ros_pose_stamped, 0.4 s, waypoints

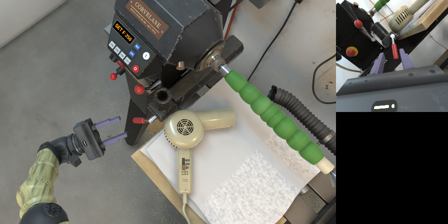R 550 209 903, 38 -91 15, -75 -40 -52, 42. Camera 338 53 1782, 29 2 -96, 5 -100 -1
pose: {position: {x: 0.5499, y: 0.2092, z: 0.9033}, orientation: {x: 0.421, y: -0.497, z: 0.722, w: 0.231}}
gripper: {position: 0.0416}

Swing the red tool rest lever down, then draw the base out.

pose: {position: {x: 0.5450, y: 0.2236, z: 0.9124}, orientation: {x: 0.420, y: -0.497, z: 0.723, w: 0.232}}
